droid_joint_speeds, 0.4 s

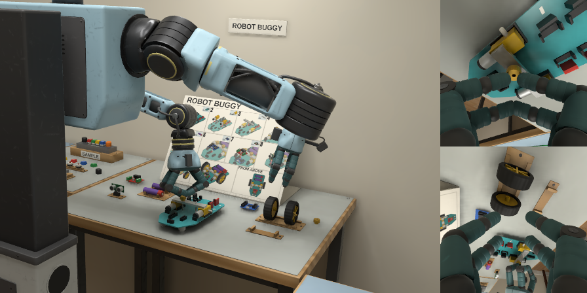R joints 37 62 -43 93 -98 88 1, 450 -334 131, -8 23 -97, -94 -34 0, 30, tips 19 -23 130, 19 23 131, -19 23 131, -19 -23 131. L joints 67 0 -102 80 -100 66 41, 336 -120 58, -16 -17 -97, 75 -66 -1, 5, tips 19 11 109, 19 -11 110, -19 -4 106, -19 5 106. Torso joints 781. Base. Camera -739 -737 534, 87 42 -25, 45 -89 4

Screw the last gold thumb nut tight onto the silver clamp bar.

[0.00, 0.00, 0.00, 0.00, 0.00, 0.00, 0.00, 0.73, 0.000, 0.000, 0.000, 0.000, 0.000, 0.000, 0.000, 0.000, 0.000, 0.000, 0.000, 0.000, 0.05, -0.19, -0.06, -0.24, 0.20, 0.28, -1.50, 1.00, 0.000, 0.000, 0.000, 0.000, 0.000, 0.000, 0.000, 0.000, 0.000, 0.000, 0.000, 0.000, 0.000, 0.000, 0.000, 0.000]
